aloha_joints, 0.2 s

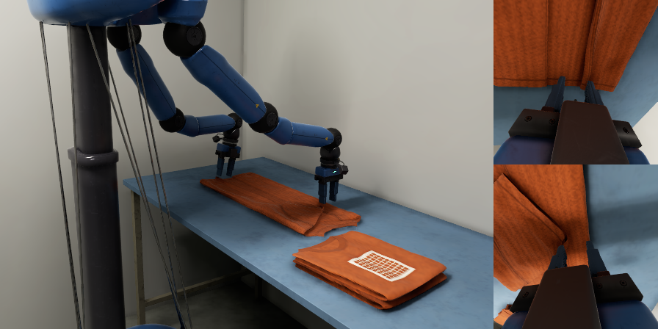R joints 0 42 36 0 -78 -89, 654 -210 847, 0 0 -100, 100 0 0, 40. L joints 9 25 64 -2 -101 -100, 530 294 841, -21 0 -98, -98 1 21, 40. Torso joints 754. Base. Camera -573 -1451 1435, 55 79 -26, 82 -57 1
[0.157, 0.431, 1.118, -0.035, -1.754, -1.738, 0.43, -0.008, 0.730, 0.636, 0.001, -1.361, -1.558, 0.43, 0.754, 0.000, 0.000, 0.000]

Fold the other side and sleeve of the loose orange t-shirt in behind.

[0.164, 0.383, 1.250, -0.022, -1.760, -1.745, 0.47, -0.007, 0.684, 0.770, 0.003, -1.423, -1.559, 0.47, 0.754, 0.000, 0.000, 0.000]
